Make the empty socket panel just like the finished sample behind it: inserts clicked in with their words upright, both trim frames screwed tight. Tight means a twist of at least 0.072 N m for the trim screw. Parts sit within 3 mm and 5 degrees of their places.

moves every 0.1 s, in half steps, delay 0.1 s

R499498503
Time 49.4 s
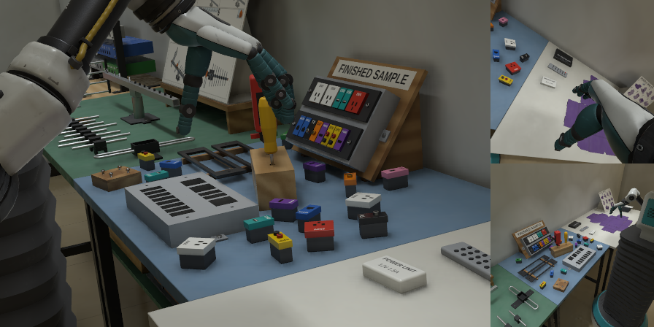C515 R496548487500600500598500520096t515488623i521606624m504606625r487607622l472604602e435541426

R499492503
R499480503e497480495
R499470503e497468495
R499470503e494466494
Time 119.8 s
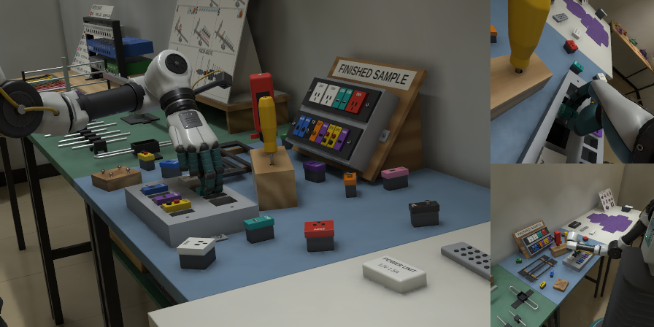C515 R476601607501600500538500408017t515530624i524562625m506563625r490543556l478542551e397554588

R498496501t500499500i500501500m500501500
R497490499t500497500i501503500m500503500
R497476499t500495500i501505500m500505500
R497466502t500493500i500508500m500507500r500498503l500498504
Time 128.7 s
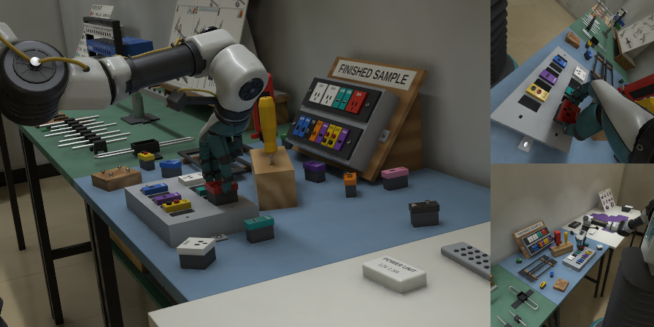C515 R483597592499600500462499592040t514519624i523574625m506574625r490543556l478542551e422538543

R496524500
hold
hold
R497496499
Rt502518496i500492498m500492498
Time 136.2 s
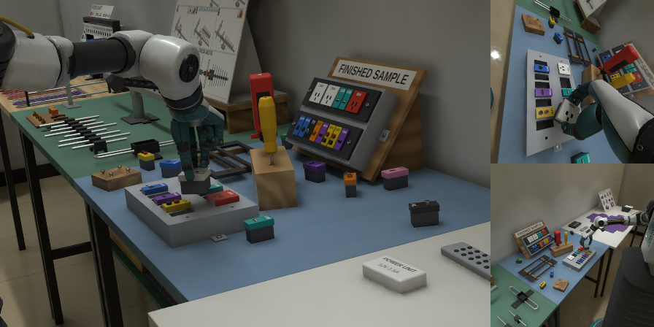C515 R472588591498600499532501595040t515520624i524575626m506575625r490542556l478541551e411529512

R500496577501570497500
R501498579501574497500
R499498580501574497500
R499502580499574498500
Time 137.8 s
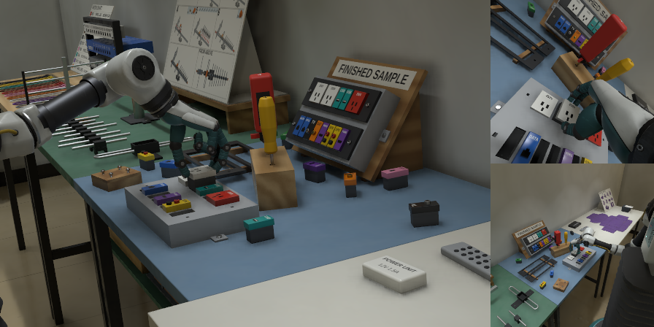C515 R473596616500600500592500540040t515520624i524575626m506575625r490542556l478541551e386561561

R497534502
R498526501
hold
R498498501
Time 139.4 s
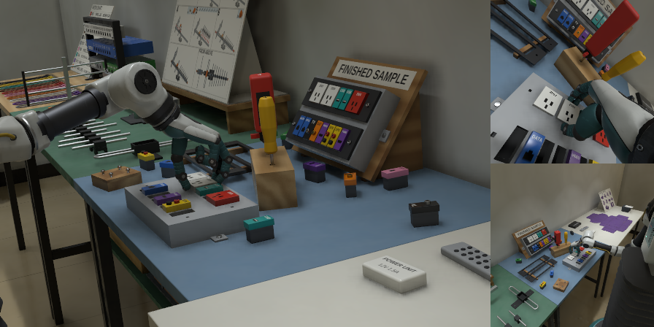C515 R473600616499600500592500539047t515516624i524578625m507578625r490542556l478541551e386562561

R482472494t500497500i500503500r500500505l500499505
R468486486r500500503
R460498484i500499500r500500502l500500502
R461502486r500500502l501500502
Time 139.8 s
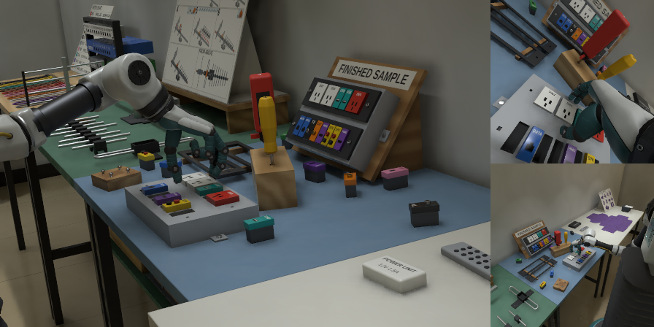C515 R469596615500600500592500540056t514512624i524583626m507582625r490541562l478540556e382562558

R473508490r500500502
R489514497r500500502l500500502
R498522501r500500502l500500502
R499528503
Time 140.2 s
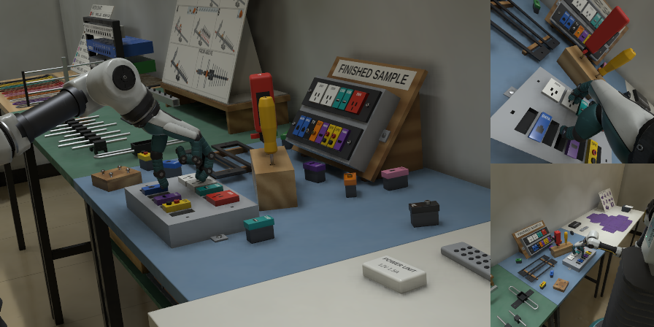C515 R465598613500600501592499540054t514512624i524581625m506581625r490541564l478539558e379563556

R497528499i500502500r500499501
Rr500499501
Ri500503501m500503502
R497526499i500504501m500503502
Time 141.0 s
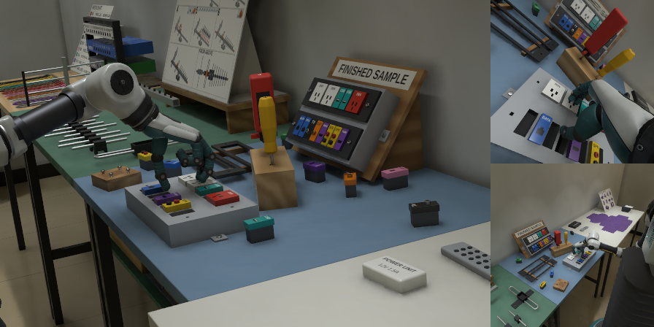C515 R464598613502600502592497539055t514512624i523581626m506582625r490540566l478539559e378563556

R502450503i500502500
R499448503i500498500m500498500
R497452502498500501500i500497500m500497499
R497464502
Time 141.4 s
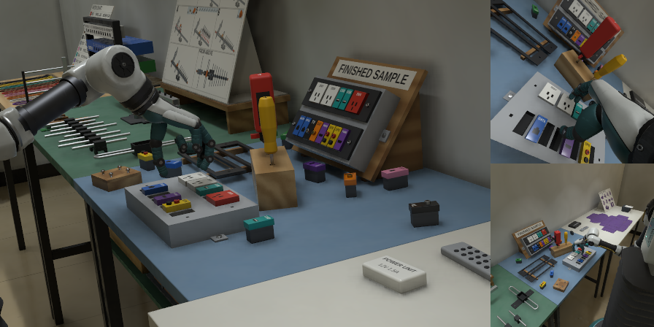C515 R465590613500600500592500539058t514512624i523584626m507585626r490540566l478539559e381562557

R498480501
Rm500499500
hold
hold
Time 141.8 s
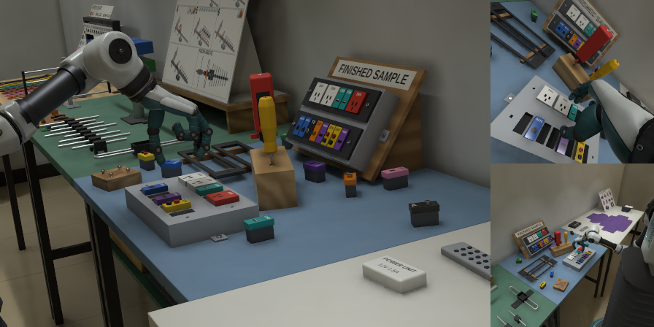C515 R464587613500600500592500539056t514512624i523583626m507582626r490540566l478539559e382562557

B502501503
B506503513
B512507527
B519511540
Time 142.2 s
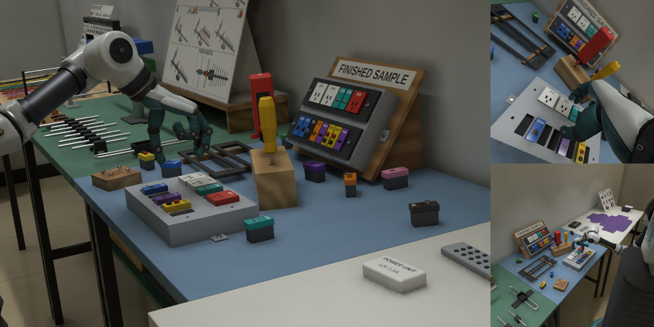C515 R464586617500600500591500542056t514512624i523583626m507582626r490540566l478539559e384562562

B525515552
R501500509 B529517561
B532519569
B534521572
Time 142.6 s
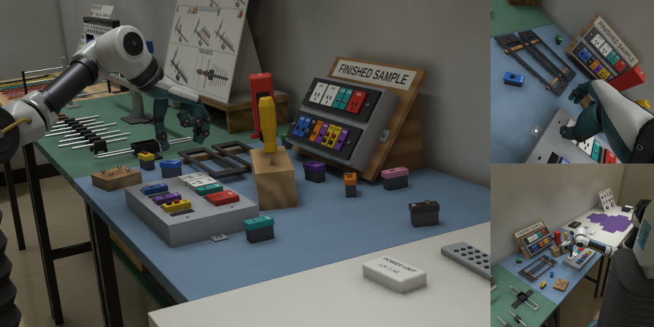C515 R463587647500600500584500554056t514512624i523583626m507582626r490540566l478539559e390562579

B534521574
B533521573
B531519567
B528517559
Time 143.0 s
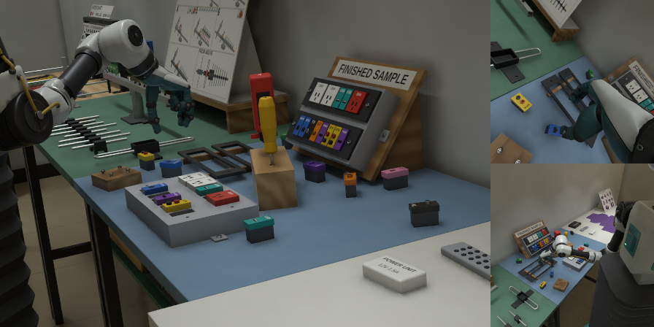C515 R449587696500600500568501573056t514512624i523583626m507582626r490540566l478539559e396562615

B523513549
B517510537
B511506523
B504502510
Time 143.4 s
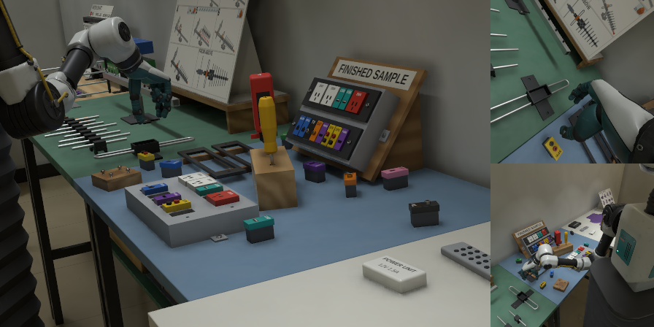C515 R437587722500600499558501582056t514512624i523583626m507582626r490540566l478539559e396562631

hold
hold
hold
hold
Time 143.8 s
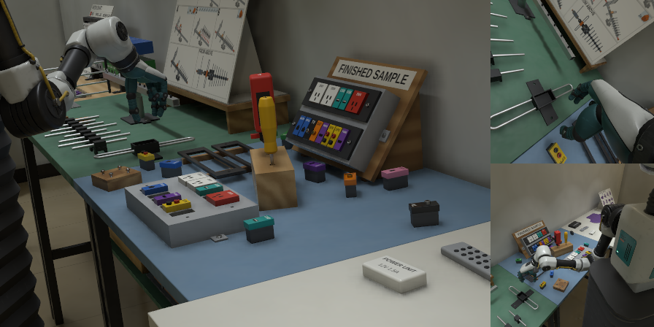C515 R436587722500600500557500582056t514512624i523583626m507582626r490540566l478539559e396562631

hold
hold
hold
hold
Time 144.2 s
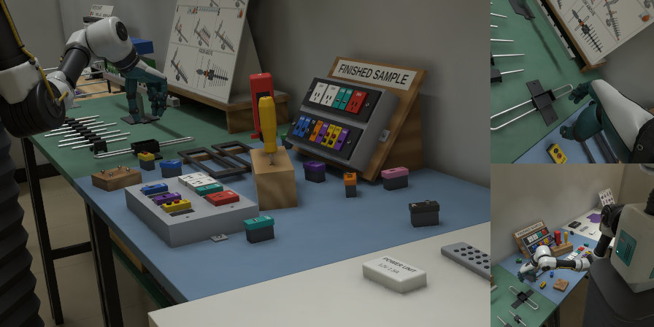C515 R436587723500600500557500582056t514512624i523583626m507582626r490540566l478539559e396562631

R506494494500504500500
R519492489500512500500
R542486477498524501500
R564482463497536502500
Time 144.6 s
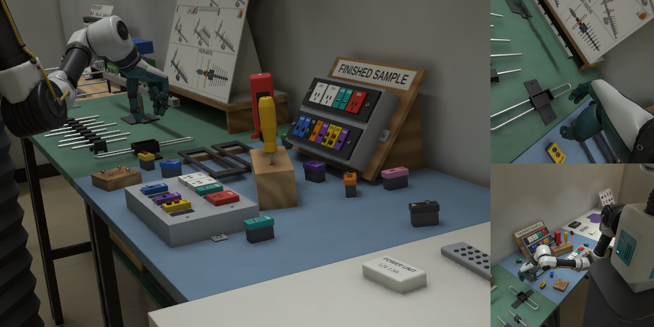C515 R438586721500600500560500580056t514512624i523583626m507582626r490540566l478539559e397562630

R586478453496548500500
R598478445496556500500
R606478440496562500500
R610478438494564501500
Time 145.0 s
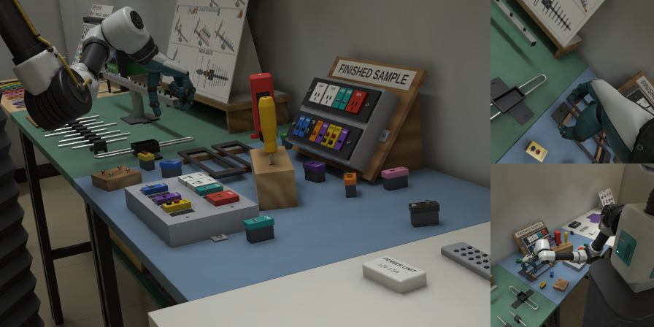C515 R457582711498600498584503553056t514512624i523583626m507582626r490540566l478539559e417554624

R613480432494568501500
R614480429494570501500
R615484423493570500500
R613486420491570501500
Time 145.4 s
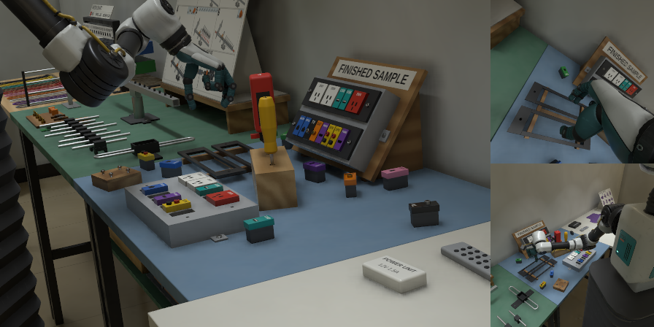C515 R477579699495600496599506515056t514512624i523583626m507582626r490540566l478539559e431545621

R609492418490568499500
R608496416492568498500
R603502412491566496500
R596504412491564496500
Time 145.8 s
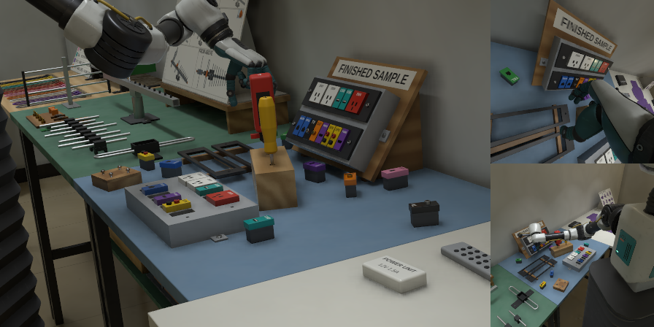C515 R500578682492599493594506466056t514512624i523583626m507582626r490540566l478539559e442534621

R584508414491558496500
R573512421492552498500
R559518424493546497500
R545526428496538498500
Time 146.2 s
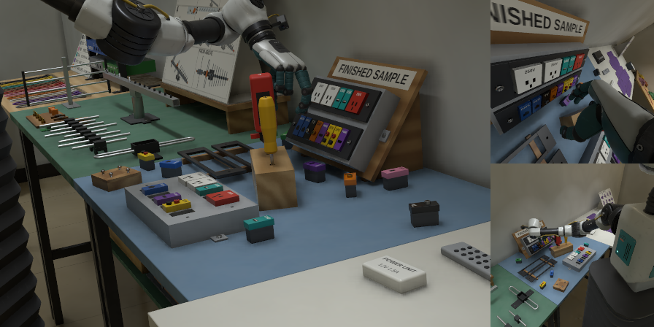C515 R520581663489599492569502428056t514512624i523583626m507582626r490540566l478539559e446529632

R530542426497532495500
R517556427500524496500
R501566443501512495500
R493564462503500493500
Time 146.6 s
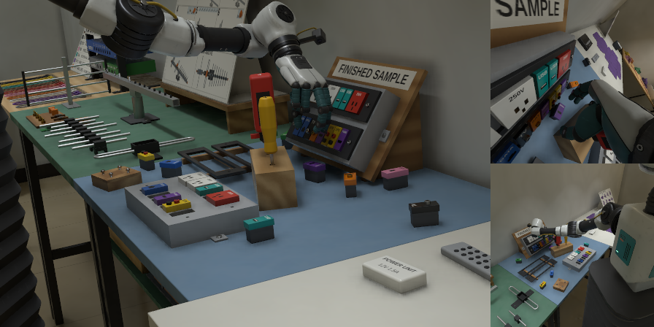C515 R527590648490599493552500415056t514512624i523583626m507582626r490540566l478539559e446529635

R489552481505494492500
R491534489504494495500
R493516497502496496500
hold
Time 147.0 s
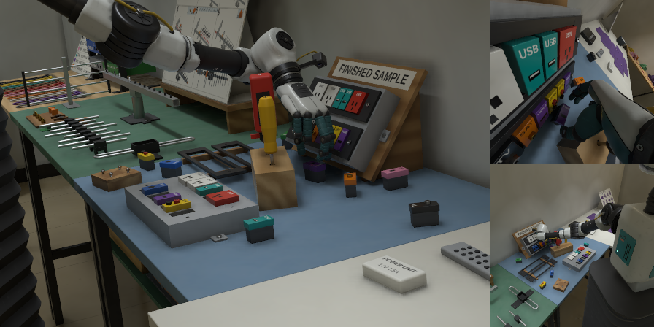C515 R526601644493600496554500416056t514512624i523583626m507582626r490540566l478539559e444532631

R496496500
hold
hold
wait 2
R496492500
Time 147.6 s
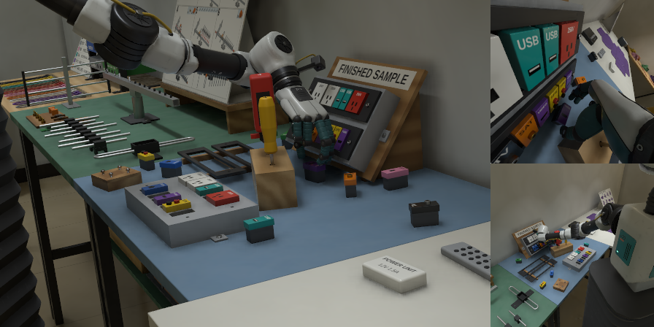C515 R526601644494600496555500416056t514512624i523583626m507582626r490540566l478539559e444532631

hold
hold
hold
R496504498
R495512499500498500500
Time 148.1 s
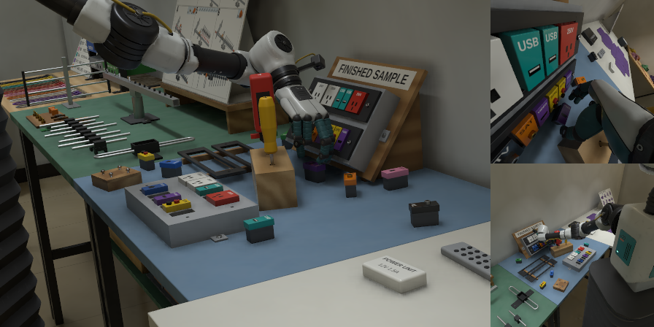C515 R526601644494600496555500416056t514512624i523583626m507582626r490540566l478539559e444532630

R496516500
R497516502
R496508500
hold
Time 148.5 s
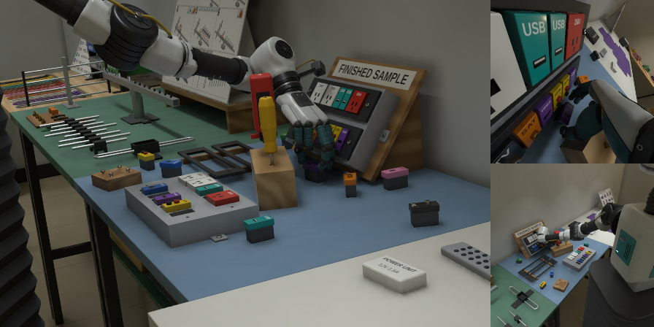C515 R526605644494600496555500417056t514512624i523583626m507582626r490540566l478539559e443533635

hold
hold
hold
Rt501511500i500489500m500489500
hold
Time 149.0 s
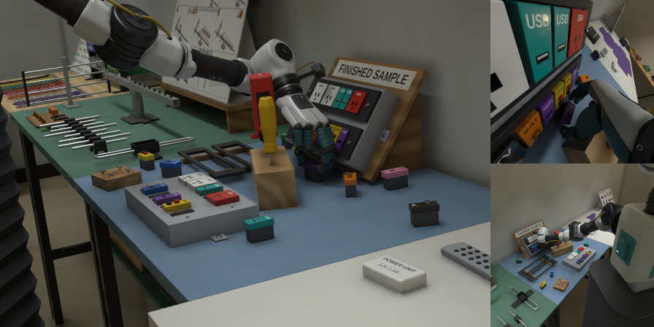C515 R526605644494600496555500417055t514512624i523582626m507582626r490540566l478539559e443533635

Ri500494500m500494500
Rt500502499i500497499m500498499
Rt500509498i500494498m499496498r500500498l501500499
Rt501515497i499491498m499492497r500500497l501500497
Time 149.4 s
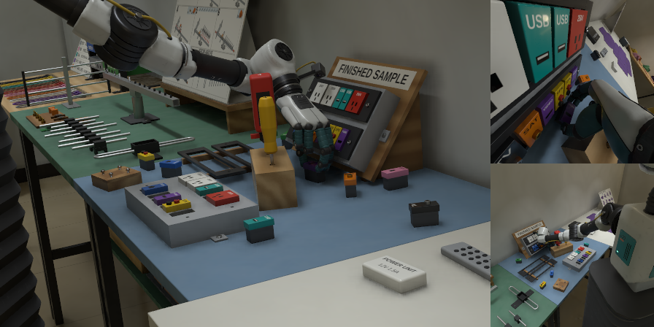C515 R526605644494600496555500417042t515517624i524574626m507574626r490540566l478539559e443533635

R494490501498502501500t501518497r500500497
R492478502498504504500t502518497i499491499m500492498r500500497l501500497
R492458510497508507500r500500497
R493440516494510509500r500500497l500500498
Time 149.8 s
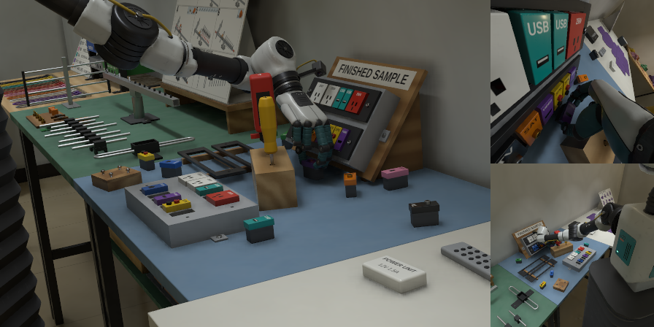C515 R526602645491599495553500415040t515519624i523574626m506574625r490540562l479539556e444532636

R493426527492506510500r500500497l500500498
R492422540493502511500
R484426552495494510500t501518496r500501497l500501498
R475434559498484508500
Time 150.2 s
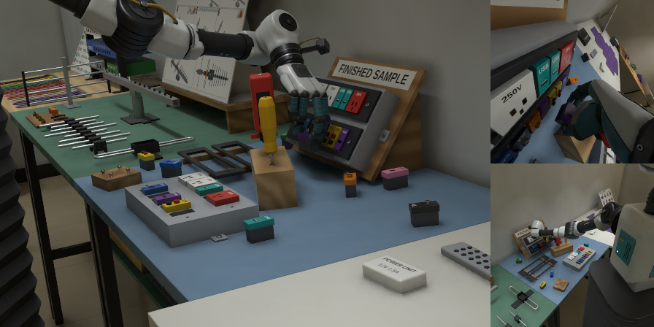C515 R525588653484598490552500414040t515519624i524574626m506574625r490540558l479540553e446528643

R463448559501476506500
R456462555504474502500t501517497i499490498r500501499l500501499
R447474551505472501500
R438480549508468502500
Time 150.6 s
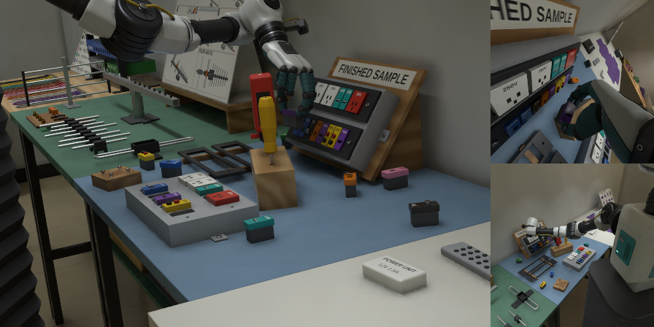C515 R517580664484598489566502425040t515519624i524574626m506574625r490541557l478541552e445530635

R428484548508466502500r499501499l500501499
R417488545507464500500
R408492544509462499500
R397494542510458501500
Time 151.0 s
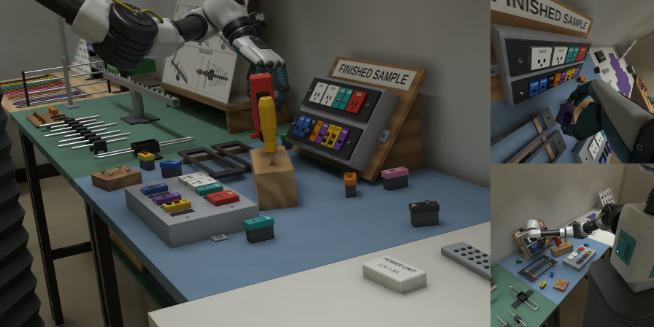C515 R503578673487599490581505441040t515519624i524573626m506574625r490542556l478542551e444532626

R383496543512454500500
R372502543512450497500
R365506544511448496500
R363506543510446494500
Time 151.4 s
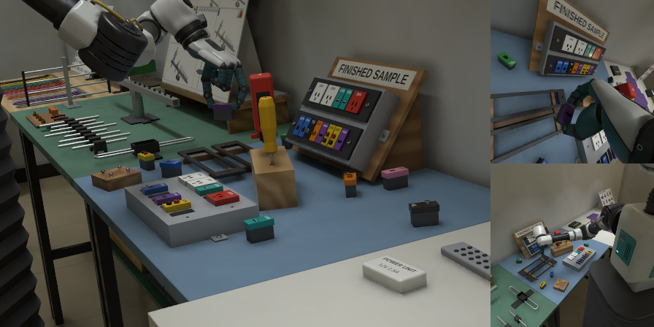C515 R480577681492599493595506471040t515519624i524573626m506574625r490542556l478542551e440535615

R366504541509446495500
R372504540507448496500
R383502538507454496500
R396498533507460496500
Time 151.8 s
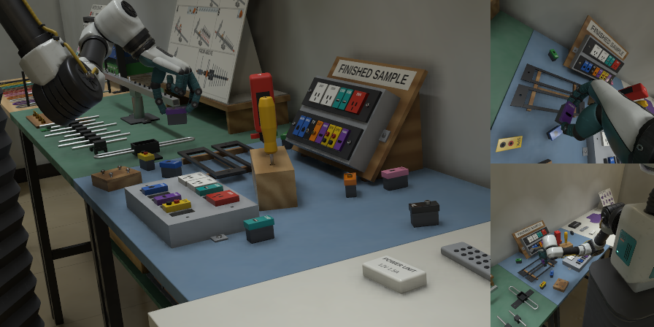C515 R454579689498600497600503507040t515519624i524573626m506574625r490542556l478542551e417553614

R417498525505468497500
R445500517503476498500
R470500511502486499500
R487498506
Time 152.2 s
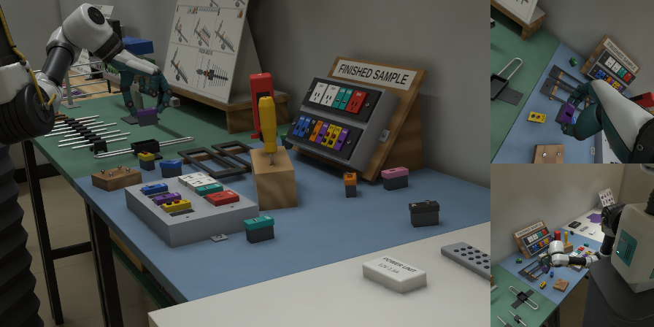C515 R440578694501600500596499528040t515519624i524573626m506574625r490542556l478542551e393562617

hold
hold
hold
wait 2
R498502501
